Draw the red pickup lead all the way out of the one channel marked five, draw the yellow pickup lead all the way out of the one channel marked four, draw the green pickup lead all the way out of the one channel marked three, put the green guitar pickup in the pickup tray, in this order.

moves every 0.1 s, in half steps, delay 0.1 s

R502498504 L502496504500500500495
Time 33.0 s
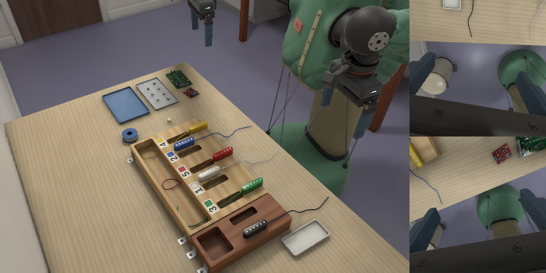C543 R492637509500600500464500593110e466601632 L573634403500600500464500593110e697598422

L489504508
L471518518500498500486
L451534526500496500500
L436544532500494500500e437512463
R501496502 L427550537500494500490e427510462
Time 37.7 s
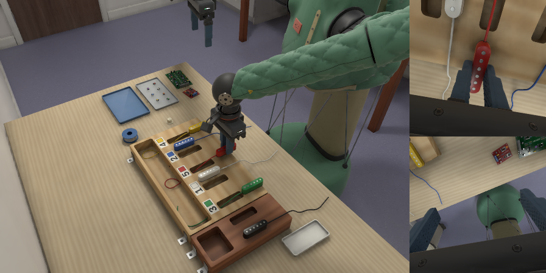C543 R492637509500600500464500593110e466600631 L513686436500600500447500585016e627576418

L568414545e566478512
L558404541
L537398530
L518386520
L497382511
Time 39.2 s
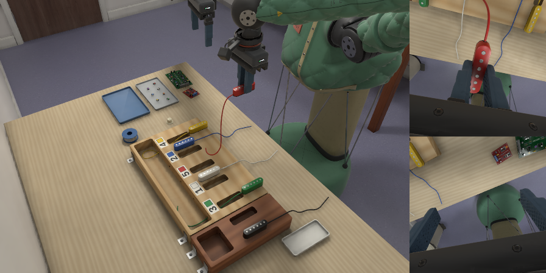C543 R492637509500600500464500593110e466600631 L522641444500600500447500585016e646564428

L501496506
hold
L502496504
hold
hold
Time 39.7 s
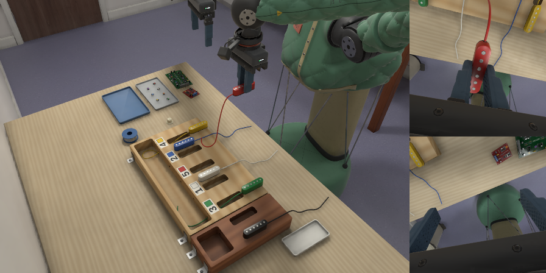C543 R492637509500600500464500593110e466600631 L522641444500600500447500585016e646564428

hold
hold
hold
hold
hold
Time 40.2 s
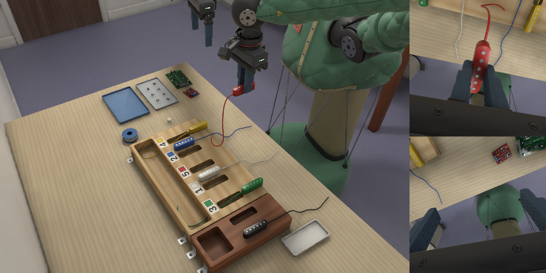C543 R492637509500600500464500593110e466600631 L522641444500600500447500585016e646564428

L480494493
L457490480
L430488467
L412486459e405508492
L402482453e398524484
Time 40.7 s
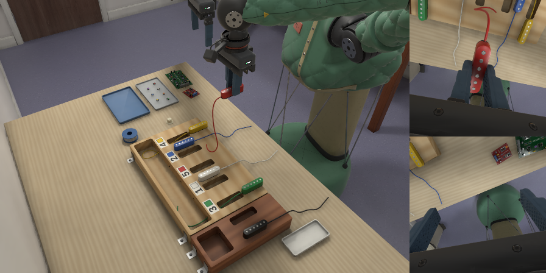C543 R492637509500600500464500593110e466600631 L508640438501600500447500585016e633563428

L403482450e396538476
L404482452e397540481
L402482453e392532492
L405484454e392540494
L408490456e394540498
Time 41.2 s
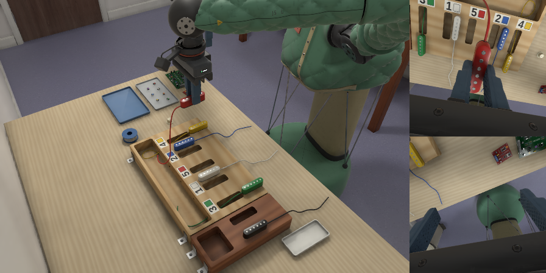C543 R492637509500600500464500593110e466600631 L483636424501600500447500585016e610571424

L434522470
L467552488
L513572511
L550578530
L568578538
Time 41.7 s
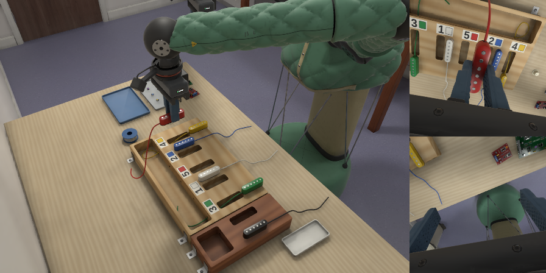C543 R492637509500600500464500593110e466600631 L478650422500600500447500585016e605577421

L570578542
L565578540
L565580540
L562582539
L561586538
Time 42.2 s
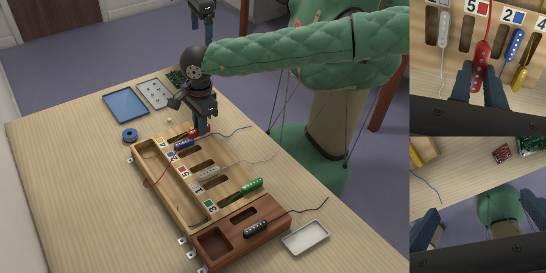C543 R492637509500600500464500593110e466600631 L495672433500600500447500585016e616582415

L551586532
L541586526
L527572517
L512548510500500500515e480528488
L505524504e482520492
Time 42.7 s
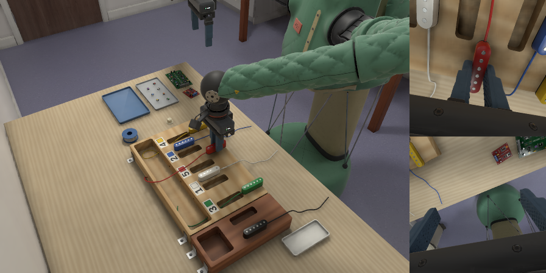C543 R492637509500600500464500593110e466600631 L503692438500600500447500585016e618588412

hold
L501496502
hold
hold
hold
hold
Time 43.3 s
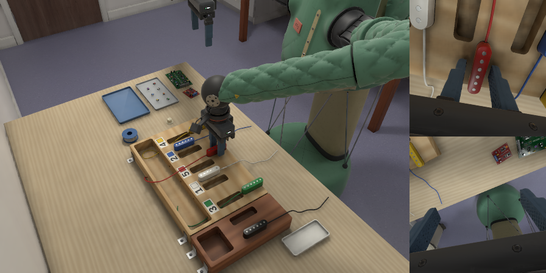C543 R492637509500600500464500593110e466600631 L503694438500600500447500585031e618589411

hold
hold
L501496502
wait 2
R501512488500498500495 L503476501
R498528471500496500484 L502452499
R498548449500494500500 L506428490
R496560438498492501488 L512418476
R496568429498492501500 L519418451
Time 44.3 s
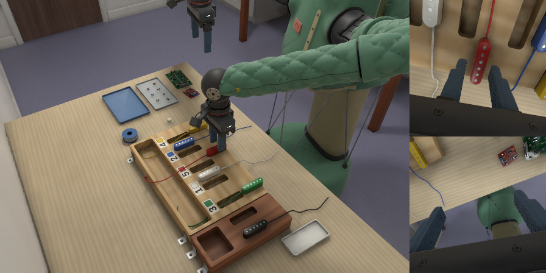C543 R492644501500600500461500592084e465605622 L504683436500600500447500585031e623587412

R497568427498492501489e501542422 L526430434
R497568427500490500500e506538422 L530442425
R495568428500490500489e507544424 L530448425
R495570428498490501500 L523456438
R493570429498492501489 L517468459
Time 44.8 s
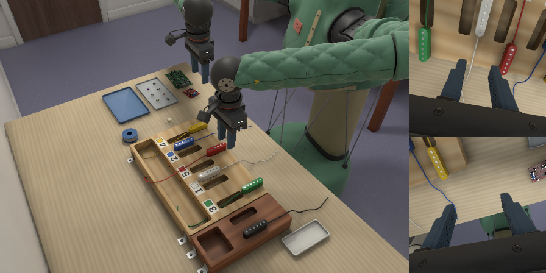C543 R490663482500600501453500588060e466615604 L511668418500600500447500585031e636590410

R494568430498492501500 L508482482
R495564432498492501495 L504490495500500500500
R498550446498492501500
R500534462
R499514482498498501500 L502496504
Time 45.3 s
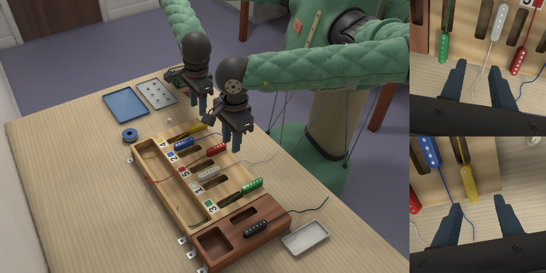C543 R489679465501600501447500585044e469624589 L512665414500600500447500585031e638590410

R500502496
hold
hold
hold
hold
R502496504
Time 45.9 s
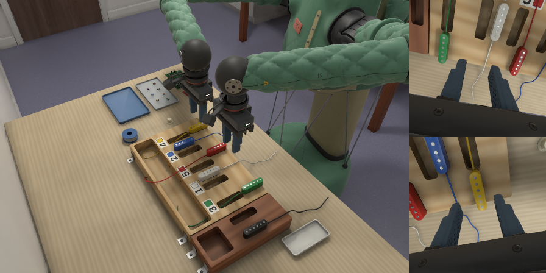C543 R489681463500600500447500585044e470625589 L512665414500600500447500585031e638590410

R503494505
R501494506
hold
L503496501
hold
R503502501
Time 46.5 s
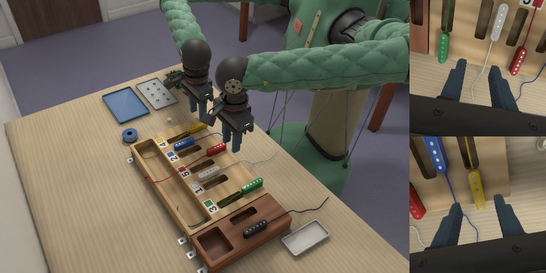C543 R489680464500600500447500585044e469625589 L512665414500600500447500585031e638590410

R503516501 L502496504
R501532502500500500496
R500544500
R500544500500500500492
R501538502
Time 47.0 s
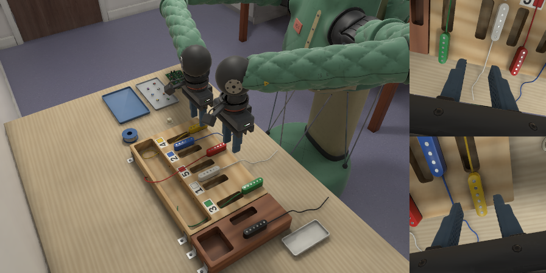C543 R489688463500600500447500585036e469629588 L512665414500600500447500585031e638590410

R502522504
R502510504
hold
hold
R501496502498500501464
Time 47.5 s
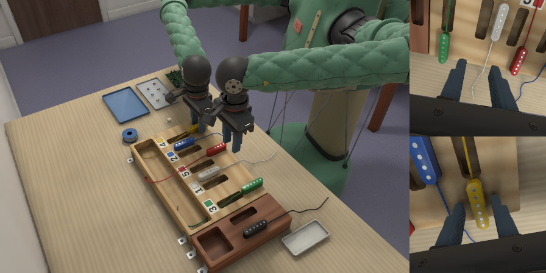C543 R489693463500600500447500585036e469631588 L512665414500600500447500585031e638590410

hold
hold
hold
hold
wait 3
R512476510
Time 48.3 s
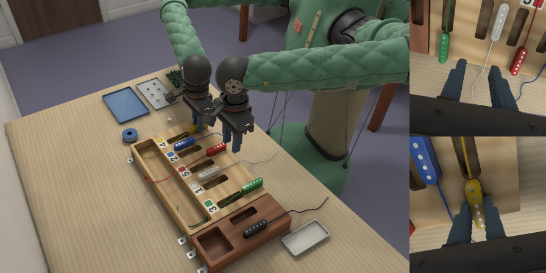C543 R489693463500600500447500585016e468631588 L512665414500600500447500585031e638590410

R527454517e504480495
R548434531e504462507
R566426542e503462510
R569414545e503460514
R558406541502502499500
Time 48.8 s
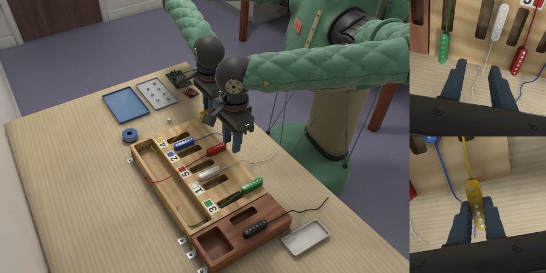C543 R501677471499600499447500585016e468621593 L512665414500600500447500585031e638590410

R537396530
R518386520
R500384509
R488384504
R485408501e518464491
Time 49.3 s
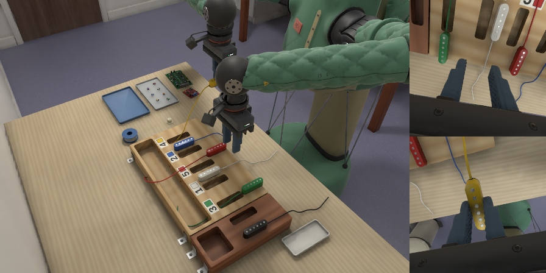C543 R505649475500600500448500585016e471607596 L512665414500600500447500585031e638590410

R487436500e514476488
R491462500e510490488
Re503502489
hold
hold
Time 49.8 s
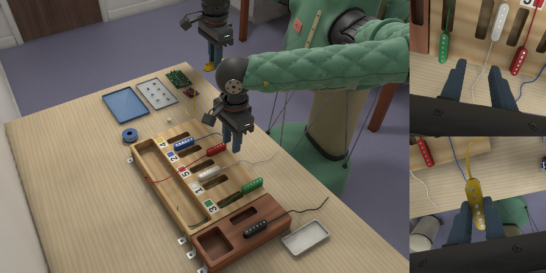C543 R502641474500600500448500585016e473603596 L512665414500600500447500585031e638590410

hold
hold
hold
hold
hold
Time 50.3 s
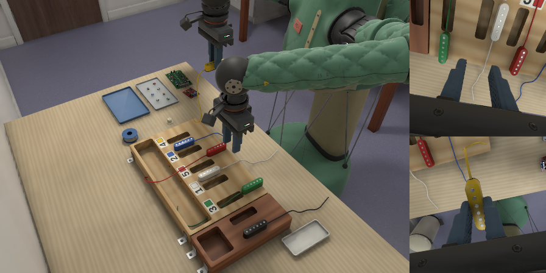C543 R503641474500600500448500585016e473603596 L512665414500600500447500585031e638590410

hold
R483494493
R458490482
R430486467
R412486459
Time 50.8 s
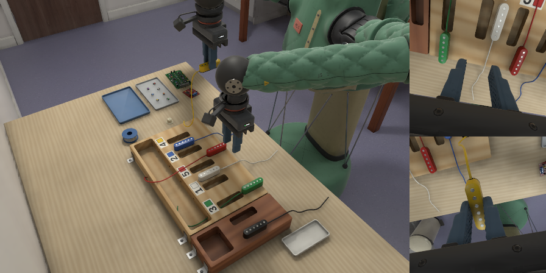C543 R495640470500600500447500585016e474604594 L512665414500600500447500585031e638590410

R402484453
R401484451
R402482453
R403482454
R401484455
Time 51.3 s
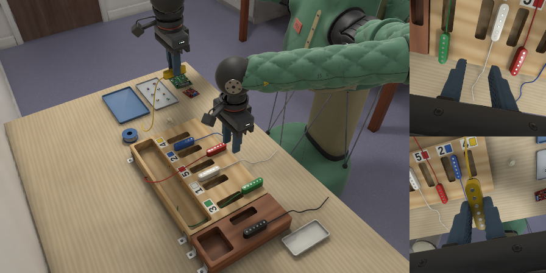C543 R469636457501600500448500585016e479606581 L512665414500600500447500585031e638590410

R407492457
R432522471
R468554490499498503500
R510574515e480540509
R545578533e466536534 L500494504
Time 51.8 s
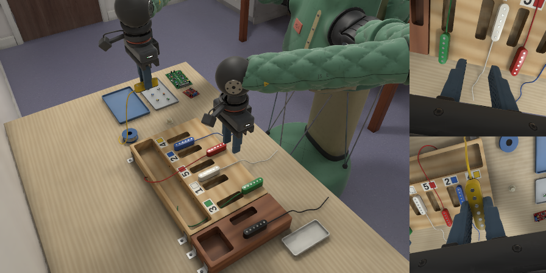C543 R455643450500600500447500585016e483610572 L512665414500600500447500585031e638590410

R565576540
R569578540
R568580538
R568582538 L503498501
R565584537
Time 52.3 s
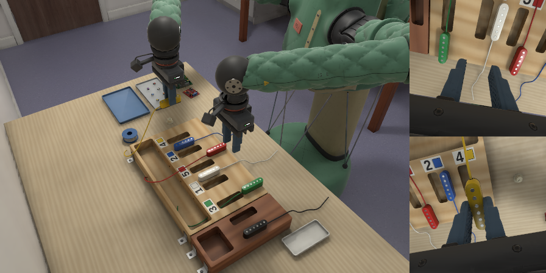C543 R472667461499600500447500585016e471619588 L512665414500600500447500585031e638590410

R561584538
R552588533
R541586526
R525572516
R512552510500500500515
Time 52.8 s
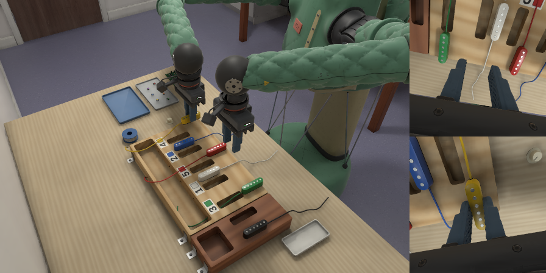C543 R483688467500600500447500585016e467628593 L512665414500600500447500585031e638590410

R505524504
hold
hold
hold
hold
R501478502 L509506495500500500503
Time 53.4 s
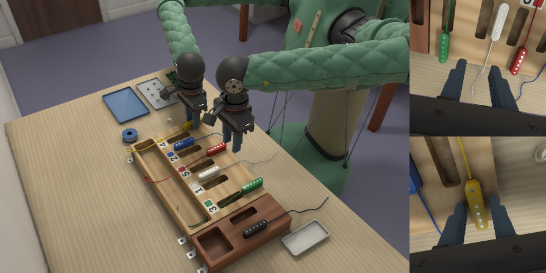C543 R484693468500600500447500585031e466632593 L512665414500600500447500585031e638590410

R501458502 L522518486500500500507
R503430501e509472491 L539532475
R504416503e511460492 L549542469500500500504
R501404502 L553548467
R498408501 L550546466
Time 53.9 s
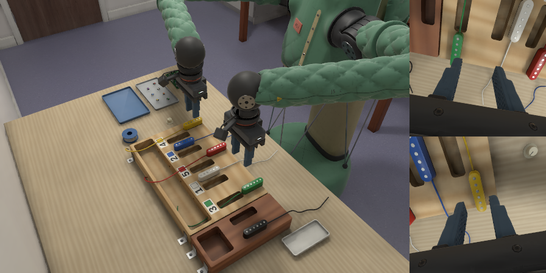C543 R484679468500600500447500585031e467625594 L520673408500600501447499585042e645596407

R498428501499500498500 L538534473
R497448504 L529524482
R497472504 L515510494
hold
hold
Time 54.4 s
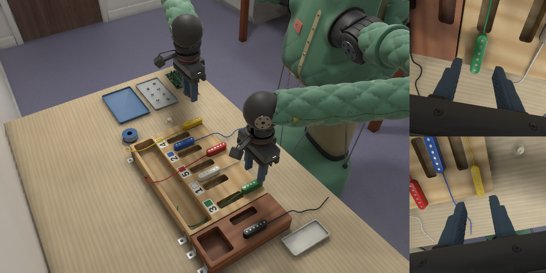C543 R484665468500600500447500585031e469618594 L527681403500600501447499585042e653606404

hold
hold
L503510501
R502496504 L501524502498500501497
L501540502
L501544502500498500495
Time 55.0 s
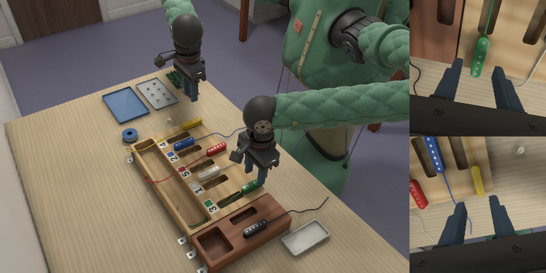C543 R484665468500600500447500585031e469618594 L528685402500600500447500585039e653607404

L502540504500498500500e480514493
L502530504
L501514502
hold
hold
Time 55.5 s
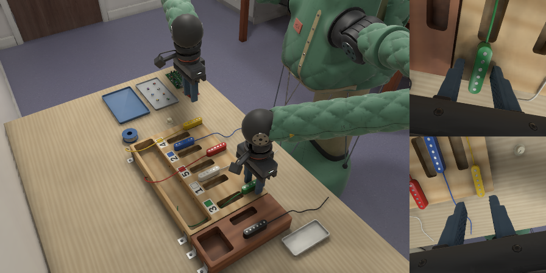C543 R484665468500600500447500585031e469617594 L527693402500600500446500584036e652610402

L502496504500500500464
hold
hold
hold
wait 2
L514476509
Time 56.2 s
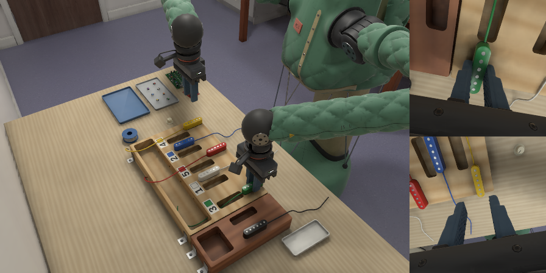C543 R484665468500600500447500585031e469618594 L527693402500600500446500584016e651610403

L527454517
L548434531
L566424542
L569416545
R501498502 L564406543
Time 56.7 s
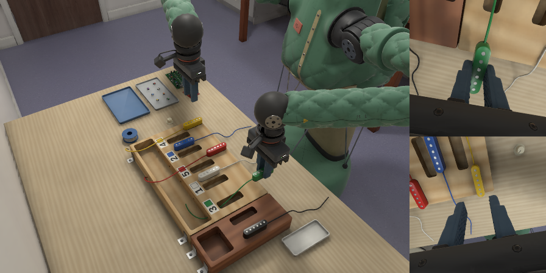C543 R484665468500600500447500585031e469617594 L538680409499600500446500584016e666618403

L547398532e525510505
L529388521e506478508
L513384511e493444513
L503382505e486426517
R502496504 L498402501e483434516
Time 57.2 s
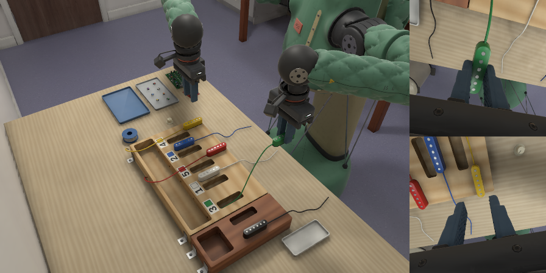C543 R484665467500600500447500585031e469618594 L546653414500600500446500584016e671613405

L497430499
L500462500
hold
hold
hold
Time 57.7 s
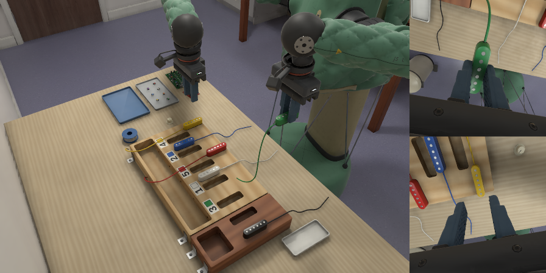C543 R484665467500600500447500585031e469618594 L546641414500600500446500584016e670608407

hold
hold
hold
hold
hold
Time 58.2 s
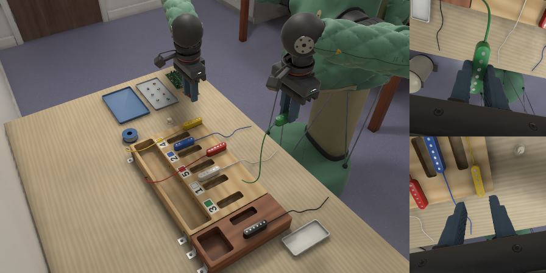C543 R484665468500600500447500585031e469618594 L546641414500600500446500584016e670608407

hold
hold
hold
hold
hold
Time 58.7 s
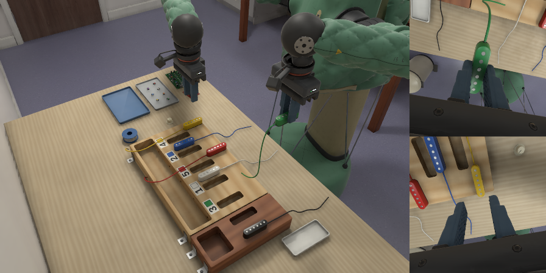C543 R484665468500600500447500585031e469618594 L546641414500600500446500584016e670608407

hold
L499496482
L498498458500502500500
L499500430
L497500411
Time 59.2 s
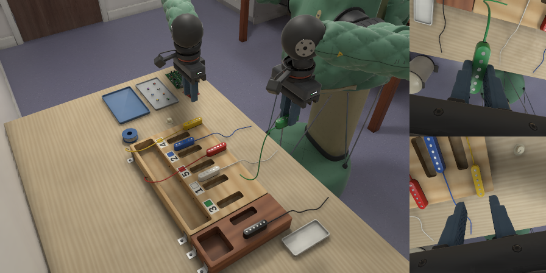C543 R484665468500600500447500585031e469618594 L545642408500600501447500585016e670609407

L496500400498502501500
L495500398
L498500399
L499502401497502499500
L504516402
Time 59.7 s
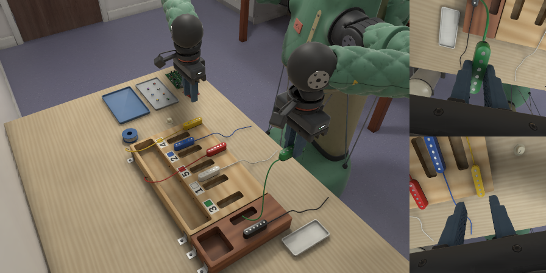C543 R484665467500600500447500585031e469618594 L544643384500600501448499585016e667608406

L512534412
L524560435e494540485
L533580464e510570481
L538590495e525584484
L542592514e531600486
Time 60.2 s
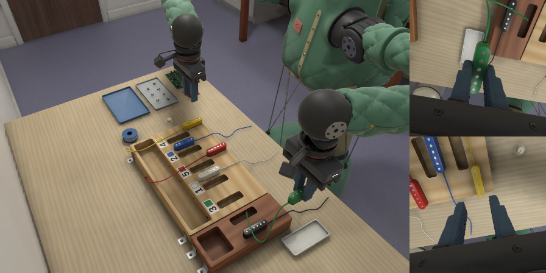C543 R484665467500600500447500585031e469618594 L549658364500600500449500586016e670622403

L539584522
L540584524
L537582526e517642498
L538586525e513646507
L536576521e514612513
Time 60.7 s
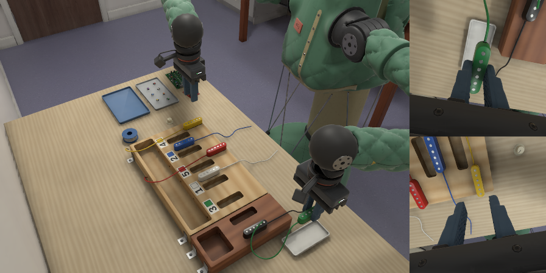C543 R484665468500600500447500585031e469618594 L558681369499600500448500586016e676663402

L528554519e514566513
L517530514e510518506
L506510508e504492500
Le498486496
hold
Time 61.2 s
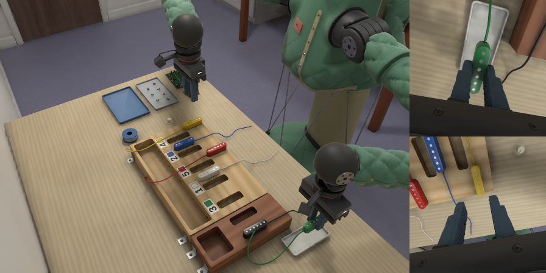C543 R484665468500600500447500585031e469618594 L563692371500600500449500586016e679674404

hold
L501506502500502500500
L496522500
L493536499500502500500
L495540498e499490498
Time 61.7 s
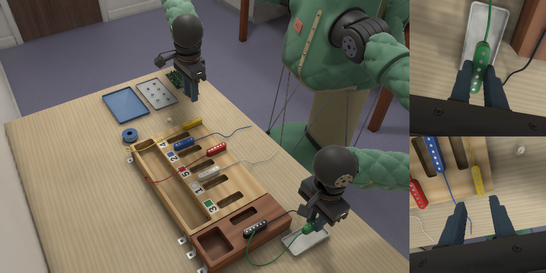C543 R484665468500600500447500585031e469618594 L562695371500600500449500586016e679674404

L498538501e502492499
L501530502501500502510
L502518504
L502506504
hold
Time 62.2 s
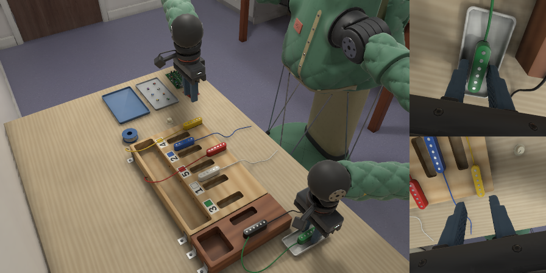C543 R484665468500600500447500585031e469618594 L561704370500600500450500586026e680676405

hold
hold
hold
L502474504
L502448504
L501416502497500499500
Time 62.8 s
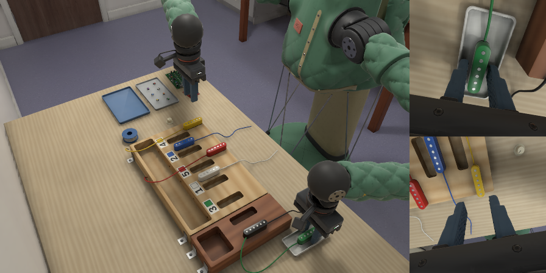C543 R484665467500600500447500585031e469618594 L561703371500600501450499586026e679676405

L502398504
L500386504
L502392504
L502412504
L504436503
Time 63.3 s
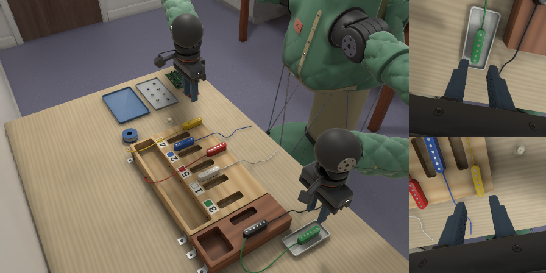C543 R484665468500600500447500585031e469618594 L561678371500600499450501586026e677663402

L502464504
hold
hold
hold
hold
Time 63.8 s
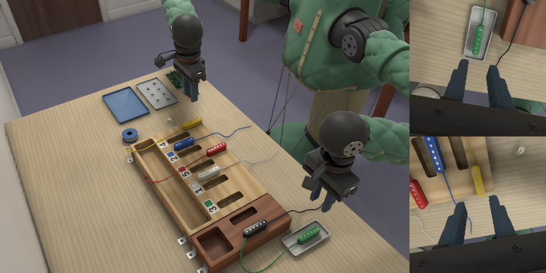C543 R484665467500600500447500585031e469618594 L561670371500600499450501586026e676657402

hold
L504496503
hold
hold
hold
hold
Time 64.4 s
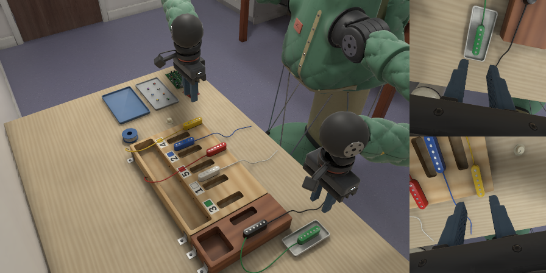C543 R484665468500600500447500585031e469618594 L561670370500600499450501586026e676657402

hold
hold
hold
hold
hold
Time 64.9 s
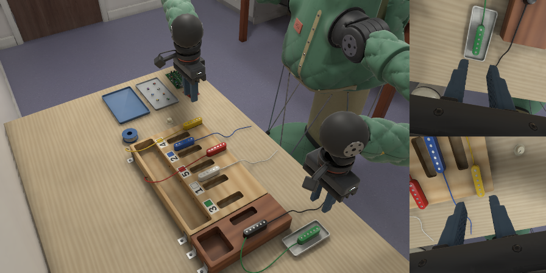C543 R484665468500600500447500585031e469618594 L561670370500600499450501586026e676657402

done
